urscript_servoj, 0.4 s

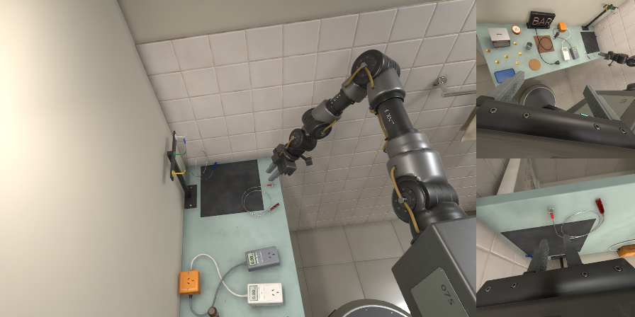R joints 23 107 -73 112 -4 -4 93, 355 -632 75, 57 1 -82, -4 100 -1, 28. L joints 16 123 32 142 -28 38 -13, 314 221 482, 35 -58 -73, -54 -76 35, 110. Torso joints 750. Base. Camera 465 38 1065, 0 -62 -79, -99 13 -11
servoj([0.3953, 1.8678, -1.2741, 1.9468, -0.0777, -0.0734, 1.6219]) # right
rq_move(190) # right
servoj([0.2729, 2.1507, 0.5522, 2.4783, -0.4930, 0.6673, -0.2321]) # left
rq_move(0) # left
set_torso([0.750])
set_base([0.000, 0.000, 0.0000])

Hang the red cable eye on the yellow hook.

servoj([0.3776, 1.7453, -1.3228, 1.8639, -0.0139, -0.1290, 1.6153]) # right
servoj([0.2757, 2.1488, 0.5516, 2.4794, -0.4945, 0.6681, -0.2321]) # left
set_base([0.000, 0.000, 0.0003])
